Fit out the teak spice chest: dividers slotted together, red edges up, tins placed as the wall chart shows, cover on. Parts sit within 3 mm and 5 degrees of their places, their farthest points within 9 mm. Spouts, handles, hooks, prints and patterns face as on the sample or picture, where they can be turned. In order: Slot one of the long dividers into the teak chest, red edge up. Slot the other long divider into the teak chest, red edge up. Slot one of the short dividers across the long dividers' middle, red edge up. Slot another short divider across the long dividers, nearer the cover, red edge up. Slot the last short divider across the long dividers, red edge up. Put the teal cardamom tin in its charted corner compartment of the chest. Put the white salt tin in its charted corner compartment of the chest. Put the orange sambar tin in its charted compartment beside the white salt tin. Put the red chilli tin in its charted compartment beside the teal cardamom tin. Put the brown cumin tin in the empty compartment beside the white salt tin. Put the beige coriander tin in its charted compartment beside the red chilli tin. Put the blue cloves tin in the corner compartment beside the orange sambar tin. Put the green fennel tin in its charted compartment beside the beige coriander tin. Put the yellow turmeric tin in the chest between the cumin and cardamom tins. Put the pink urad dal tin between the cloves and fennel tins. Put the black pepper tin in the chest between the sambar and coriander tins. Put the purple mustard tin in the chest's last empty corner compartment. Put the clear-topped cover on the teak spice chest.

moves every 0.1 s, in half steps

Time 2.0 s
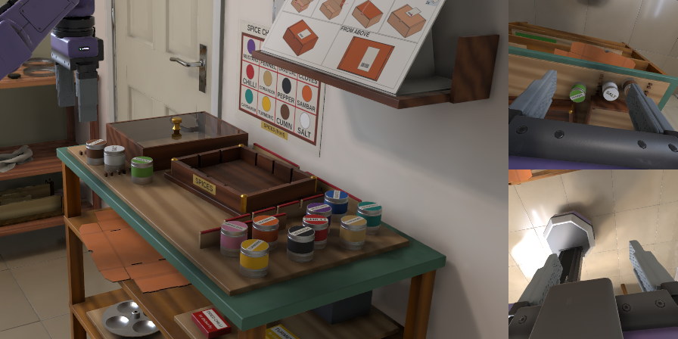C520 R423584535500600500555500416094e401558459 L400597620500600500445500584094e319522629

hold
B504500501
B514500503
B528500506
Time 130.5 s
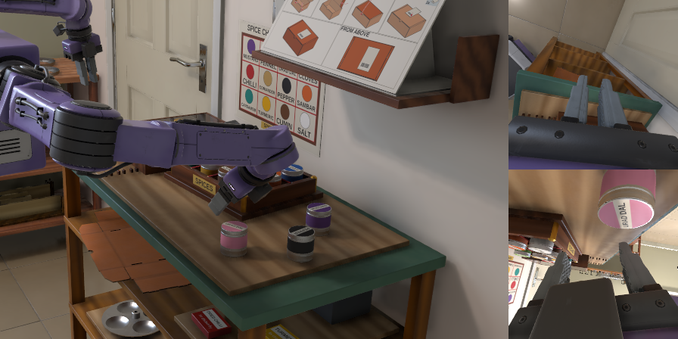C520 R489633561465568565427523436068e439577482 L383619732511598517572480566018e295563704

R517500416498554567500
R510506440497536547500
R506510464498520529500
R502508481
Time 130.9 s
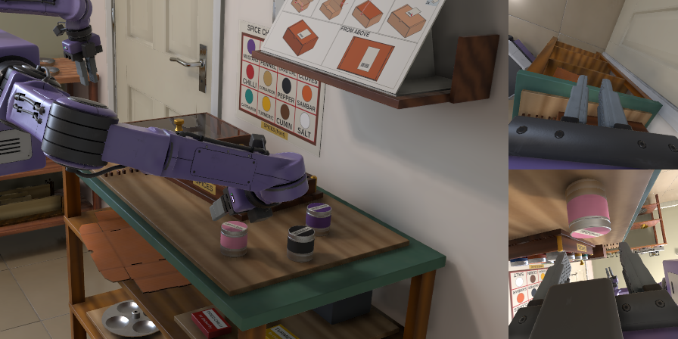C520 R490634551462559571412501452068e437576481 L383619732511598517572480566018e295563704

hold
hold
hold
R500510500
R500520500
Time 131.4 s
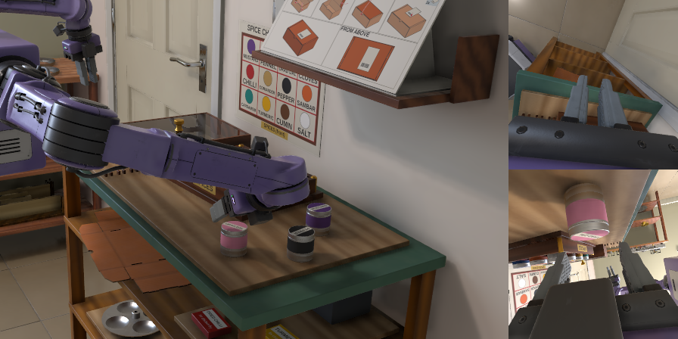C520 R491634551462559571412500453068e438576481 L383619732511598517572480566018e295562704

R500532500
R500536500
R500534500
R500526500
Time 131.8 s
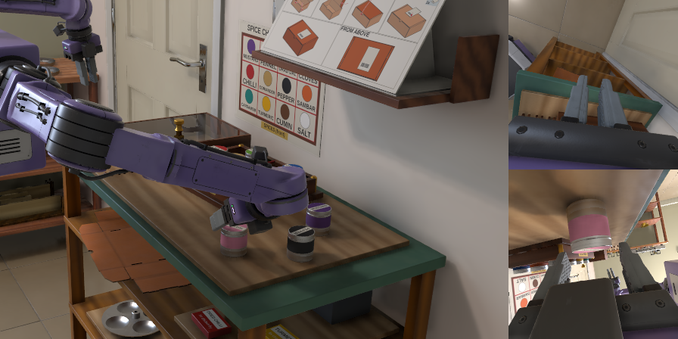C520 R491639551462559571412500453068e439577482 L383619732511598517572480566018e295562704

hold
R500506500500500500472
hold
hold
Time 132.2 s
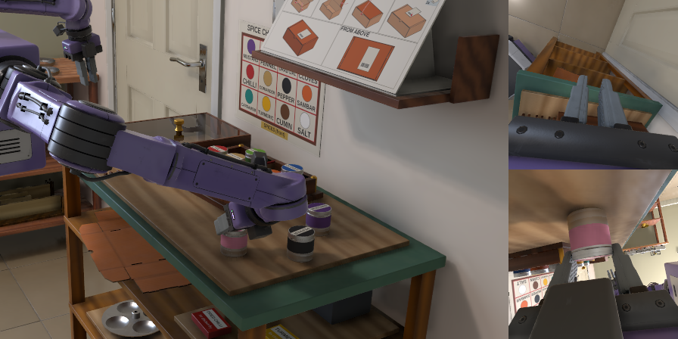C520 R491641550462559571412500453049e440577482 L382619732511598517572480566018e295562704

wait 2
R500490500
R498474501
R500442504
R501416513502502499500
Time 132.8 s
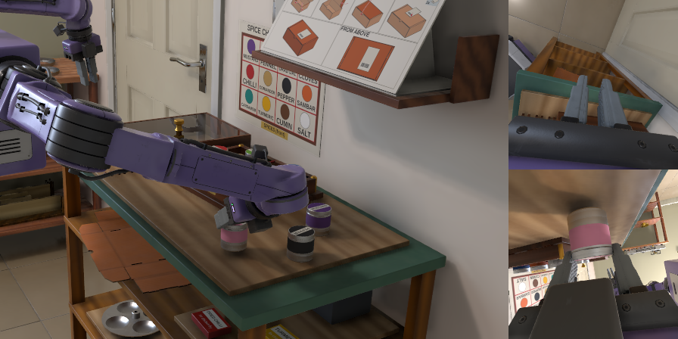C520 R491637551462559571412500453049e439577481 L383619732511598518572480566018e295563704

R509406533502504499500
R514412560500506500500
R523434595500510500500
R530458625500514500500
